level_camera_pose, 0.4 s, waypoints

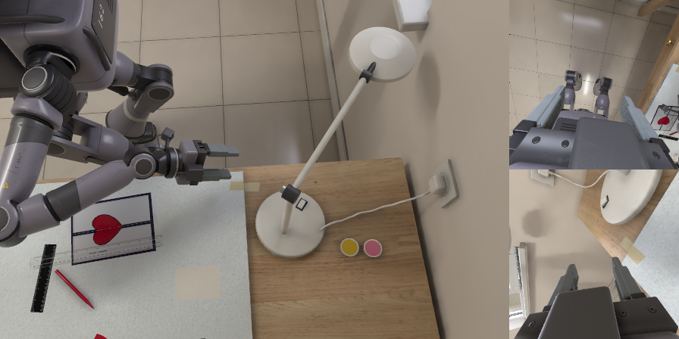R -71 958 414, 88 44 18, -30 81 -50, 58. L -120 722 794, 0 100 0, 6 0 -100, 94. Camera 1186, -1 92 38, 100 1 0
R482740353588544518470581450058 L470680449500600500506500400094

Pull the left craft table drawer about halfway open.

R493747372573566484433564462058
